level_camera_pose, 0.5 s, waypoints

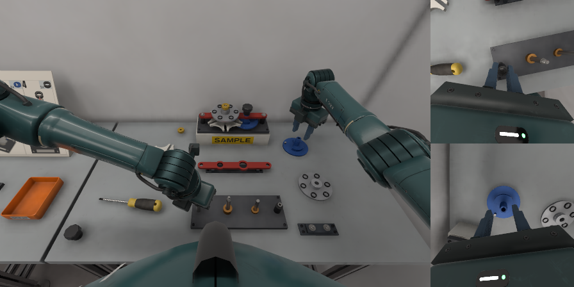R 314 484 528, 8 100 4, 52 -1 -85, 42. L -49 481 259, 10 96 25, 91 1 -40, 19. Base. Head 0 46. Camera 561, 0 72 70, 100 0 0
R579621382508600504552499415042 L488620315510596525591501460019 B500500500 E500500

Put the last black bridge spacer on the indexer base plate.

R579621382508600504552499415043 L488623315511596525591501460000
